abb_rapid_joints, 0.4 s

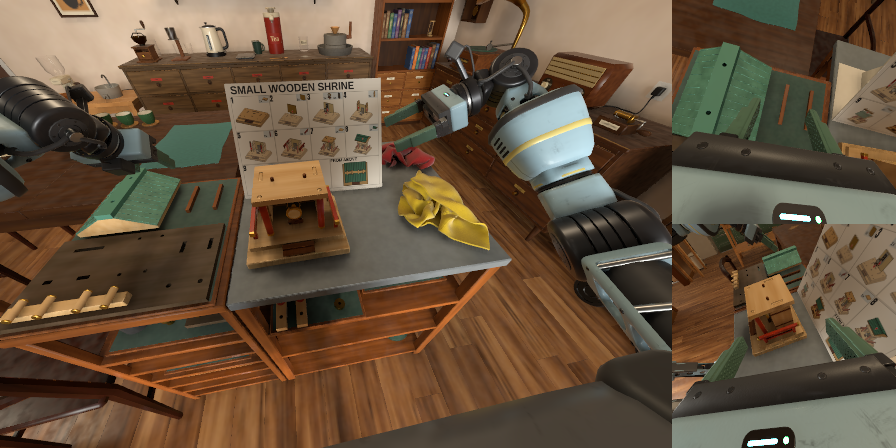R joints 101 34 -30 64 -73 89 -55, 657 -218 1027, 14 88 -45, 99 -16 -1, 110. L joints 131 46 -95 82 -111 60 44, 732 318 960, 66 2 -75, 2 -100 0, 64. Torso joints 330. Base. Head -10 46. Camera 218 -14 1231, 68 -12 -72, -17 -98 0
T_ROB_R: MoveAbsJ [101.1,33.6,-30.4,64.2,-73.4,89.1,-54.7], vmax, fine, tool0;
T_ROB_R: g_MoveTo 110.0;
T_ROB_L: MoveAbsJ [131.4,45.9,-95.2,81.9,-111.5,60.1,44.0], vmax, fine, tool0;
T_ROB_L: g_MoveTo 63.8;
Set_torso [329.7];
Set_base [0.0,0.0,0.0];
Set_head [-10.0,46.0];

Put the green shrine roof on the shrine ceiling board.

T_ROB_R: MoveAbsJ [100.8,33.6,-30.5,64.1,-73.4,89.1,-54.9], vmax, fine, tool0;
T_ROB_L: MoveAbsJ [128.5,47.1,-94.1,66.0,-102.3,54.5,24.6], vmax, fine, tool0;
T_ROB_L: g_MoveTo 56.8;
Set_torso [331.9];
